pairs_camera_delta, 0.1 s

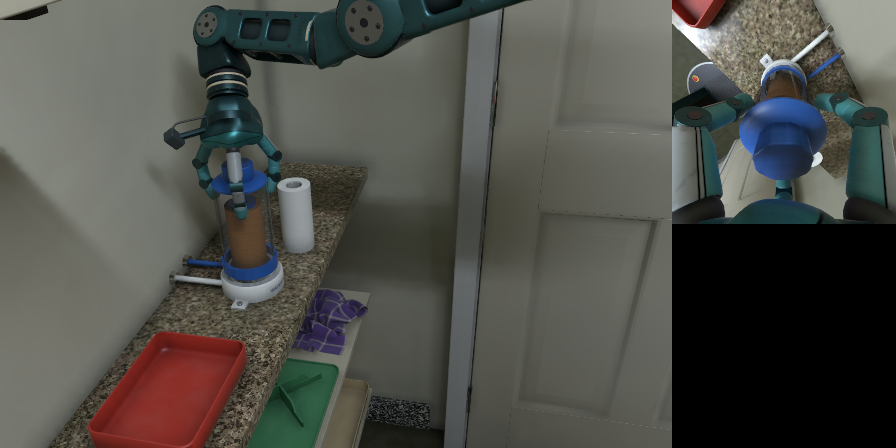R -148 -45 966, 5 86 50, -13 -49 86, 82, tips 0 -50 152, 42 25 152, -42 24 152. Base. Camera 608, -5 -86 -50

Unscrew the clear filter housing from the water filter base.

position x=+0 y=+1 z=+1 rotation rx=+0.3 ry=+5.4 rz=+3.3 grip=+2 thumb thumb_x=+0 thumb_y=-1 thumb_z=+0 index index_x=+1 index_y=+0 index_z=+0 middle middle_x=-1 middle_y=+0 middle_z=+0 | base forward=+0 left=+0 turn_left=+0.0
